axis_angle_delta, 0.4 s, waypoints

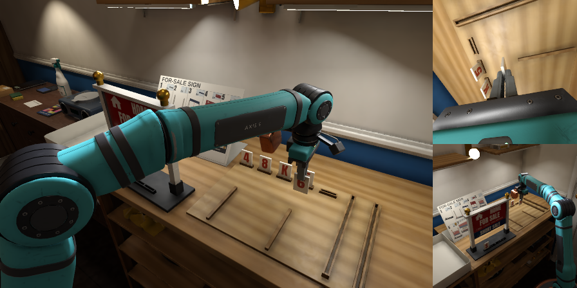R 799 -238 130, 10 -2 -100, -99 -9 -9, 5. Base. Camera 202 -448 600, 64 57 -52, 65 -76 -4

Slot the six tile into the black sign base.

position: -14.4 8.2 0.9; rotation: -0.11 -0.99 -0.09 6.7; gripper: 0.0
base: 0.0 0.0 0.0
